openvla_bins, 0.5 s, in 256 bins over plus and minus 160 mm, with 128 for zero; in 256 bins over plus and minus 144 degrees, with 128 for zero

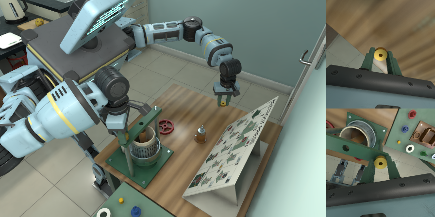R -125 86 718, 3 73 69, -3 69 -73, 28. L 298 -26 1117, 3 72 69, -100 4 0, 29. Base. Camera 1578, -3 -72 -69

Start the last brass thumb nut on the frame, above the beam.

128 128 128 128 128 128 1 59 112 48 128 120 120 0 128 128 128
